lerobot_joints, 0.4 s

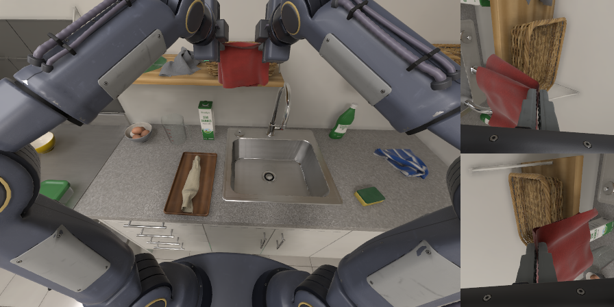R joints -30 15 11 67 -47 53 -56, 569 -57 557, 87 18 -46, -47 0 -88, 3. L joints -38 15 0 68 -40 50 -59, 569 58 556, 86 -20 -46, 47 0 88, 3. Torso joints 591. Base. Head 3 48. Camera 51 4 693, 67 3 -74, 5 -100 0
{"right_j1.pos": -30.3, "right_j2.pos": 15.4, "right_j3.pos": 10.7, "right_j4.pos": 67.2, "right_j5.pos": -46.6, "right_j6.pos": 53.4, "right_j7.pos": -55.5, "right_grip.pos": 3, "left_j1.pos": -37.7, "left_j2.pos": 14.5, "left_j3.pos": -0.5, "left_j4.pos": 68.0, "left_j5.pos": -40.1, "left_j6.pos": 50.4, "left_j7.pos": -58.6, "left_grip.pos": 3, "t1.pos": 591.0, "forward.pos": 0.0, "left.pos": 0.0, "turn_left.pos": 0.0, "pan.pos": 3.0, "tilt.pos": 47.9}

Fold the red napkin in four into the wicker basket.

{"right_j1.pos": -30.3, "right_j2.pos": 15.4, "right_j3.pos": 10.7, "right_j4.pos": 67.3, "right_j5.pos": -46.7, "right_j6.pos": 53.4, "right_j7.pos": -55.5, "right_grip.pos": 0, "left_j1.pos": -37.7, "left_j2.pos": 14.5, "left_j3.pos": -0.5, "left_j4.pos": 68.0, "left_j5.pos": -40.1, "left_j6.pos": 50.3, "left_j7.pos": -58.6, "left_grip.pos": 3, "t1.pos": 591.0, "forward.pos": 0.0, "left.pos": 0.0, "turn_left.pos": 0.0, "pan.pos": 2.9, "tilt.pos": 47.8}
